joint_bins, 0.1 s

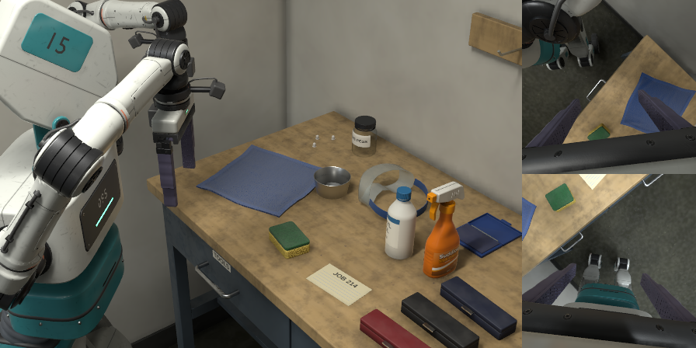R joints 147 7 -97 83 -34 97 -104, 304 24 1184, 0 0 -100, 0 -100 0, 128. L joints 28 133 13 121 -32 102 -146, 220 320 1149, 0 0 -100, -5 100 0, 114. Torso joints 305. Camera 692 -1199 1981, -16 84 -53, 99 17 -2

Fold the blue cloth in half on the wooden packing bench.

128 128 128 128 128 128 128 255 133 120 113 126 115 129 131 147 128
